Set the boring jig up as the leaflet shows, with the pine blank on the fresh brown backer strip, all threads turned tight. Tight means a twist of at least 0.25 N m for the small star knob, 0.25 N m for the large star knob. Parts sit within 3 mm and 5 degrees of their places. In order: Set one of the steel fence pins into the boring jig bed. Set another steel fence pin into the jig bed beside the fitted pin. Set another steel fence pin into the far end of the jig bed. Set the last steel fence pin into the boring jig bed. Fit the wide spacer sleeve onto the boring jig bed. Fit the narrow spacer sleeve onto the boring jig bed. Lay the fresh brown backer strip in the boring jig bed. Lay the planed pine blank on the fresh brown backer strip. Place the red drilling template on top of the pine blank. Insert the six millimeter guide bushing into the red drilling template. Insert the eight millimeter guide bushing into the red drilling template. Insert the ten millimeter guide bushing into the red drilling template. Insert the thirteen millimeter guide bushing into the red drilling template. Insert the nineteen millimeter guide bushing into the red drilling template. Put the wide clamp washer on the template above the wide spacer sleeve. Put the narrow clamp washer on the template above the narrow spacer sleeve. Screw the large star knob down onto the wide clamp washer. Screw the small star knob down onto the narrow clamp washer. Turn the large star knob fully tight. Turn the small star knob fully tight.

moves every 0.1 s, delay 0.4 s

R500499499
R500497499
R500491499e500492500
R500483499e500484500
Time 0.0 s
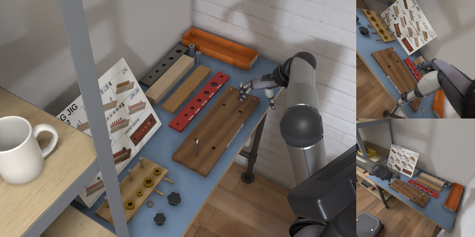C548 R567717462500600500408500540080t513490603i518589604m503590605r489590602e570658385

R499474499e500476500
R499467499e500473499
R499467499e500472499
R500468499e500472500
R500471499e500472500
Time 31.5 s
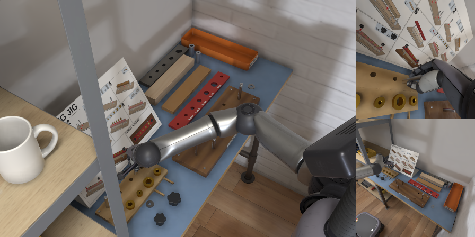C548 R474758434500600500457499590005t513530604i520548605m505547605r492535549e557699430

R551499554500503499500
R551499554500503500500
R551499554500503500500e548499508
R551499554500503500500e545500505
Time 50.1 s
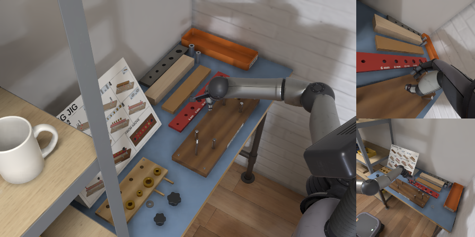C548 R528753493500600500490500600024t512521605i520558605m505558606r492534555e599692441

R479507492500491500500
hold
hold
hold
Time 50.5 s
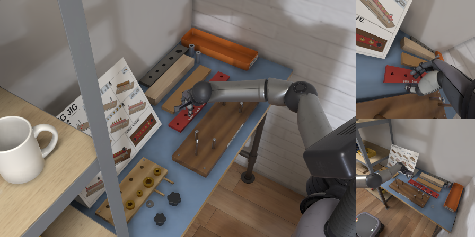C548 R511755488500600500467500594024t512521605i520558605m505558606r492534555e588691441

hold
B500498500
B502492499
B504483498
B507473497
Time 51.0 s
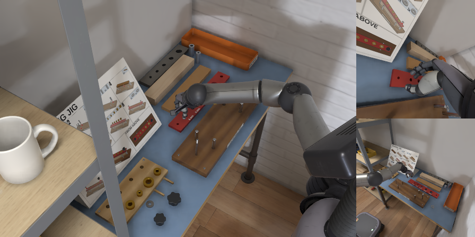C548 R508756487500600500464500593024t512521605i520558605m505558606r492534555e586691441

B509464497
B510456496
R500500500 B512449495
B513443494
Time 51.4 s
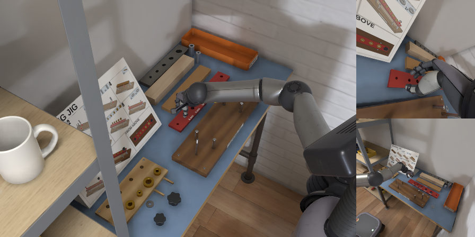C548 R510756491500600500464500593024t512521605i520558605m505558606r492534555e588691447

B515438494
B515434494
B516431494
B516429493
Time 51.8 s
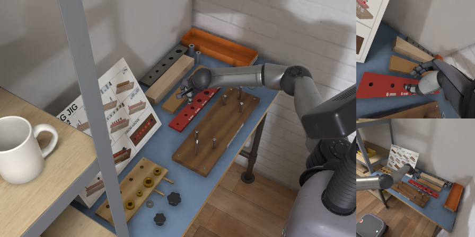C548 R515756512500600500465500594024t512521605i520558605m505558606r492534555e593691468

B517429493
B516430493
B516433494
B515436494
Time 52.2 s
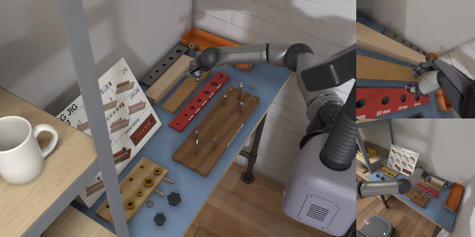C548 R524756542500600500467500594024t512521605i520558605m505558606r492534555e601691496

B514441494
B512447495
B511454496
B509461496
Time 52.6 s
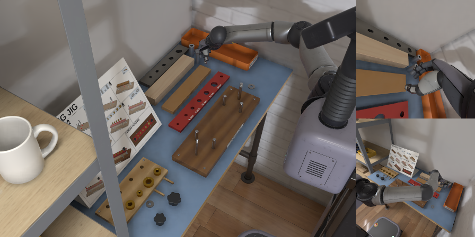C548 R534756572500600500469500595024t512521605i520558605m505558606r492534555e610691525

B507469497
B505479498
B503488499
hold
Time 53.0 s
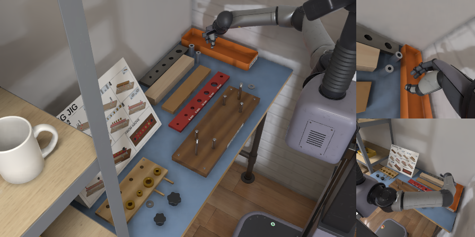C548 R541756594500600500470500595024t512521605i520558605m505558606r492534555e616691545

hold
hold
hold
hold
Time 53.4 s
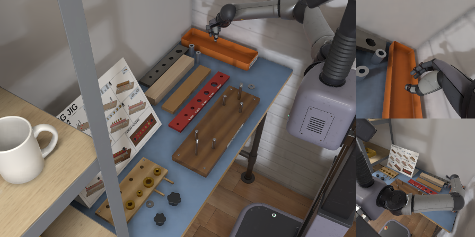C548 R544756603500600500470500596024t512521605i520558605m505558606r492534555e618691551

hold
hold
hold
R491499497t500494500i500506500m500506500
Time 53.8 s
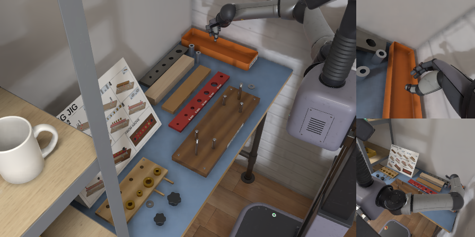C548 R544756602500600500470500596024t512521605i520558605m505558606r492534555e618691550

R480499495
R465498492
R454498491
R448498490
R449501489
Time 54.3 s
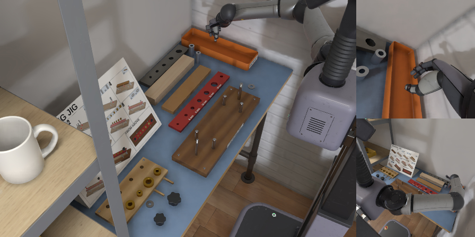C548 R543756602500600500470500596030t512518605i520561605m506561606r492534555e616691550

R461506491
R475512494
R489510497
hold
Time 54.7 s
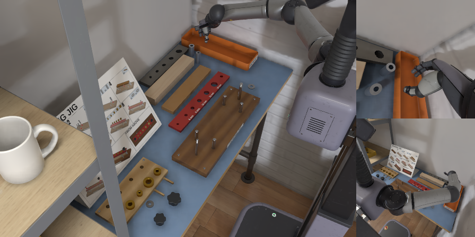C548 R529756600500600500471500596036t512515605i520564605m506564606r492534555e601692547

R500501499
hold
hold
hold
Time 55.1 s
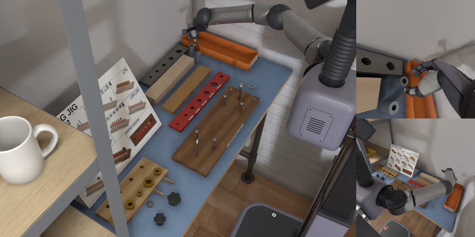C548 R520759599500600500471500596036t512515605i520564605m506564606r492534555e594695545

R499503497t501501500i500498500m500498500
R498507495
R498513494
R499517495t500505500i500497500m500496500
R500519497t500506500i500495500m500494500
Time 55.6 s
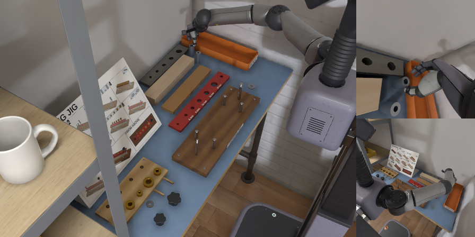C548 R520760599500600500471500596036t512515605i520563605m506564606r492534555e594695545

R500518499t500506500m500494500
R500513499t500506500i500495500m500494500
Rt500505500i500495500m500494500
Rt500500499i500495500m500499499
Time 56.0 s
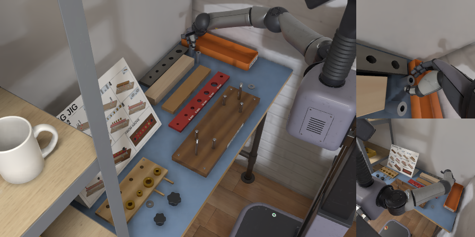C548 R520765597500600500470500596027t513519605i520560605m505559606r492534555e592697544

Rt500503499i500499500m500498499
Rt500508498i499499499m500497498r500500499
Rt501509498i499499499r500500497
Ri499498499
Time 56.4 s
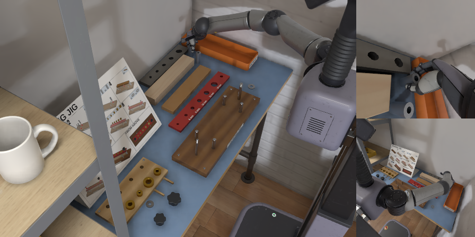C548 R520768597500600500471500596019t513522605i520555606m506554606r492534555e591699543

Ri500497499m500496499
Rr500500498e501505501
Rr500500498e505509501
Rr500500498e505515502
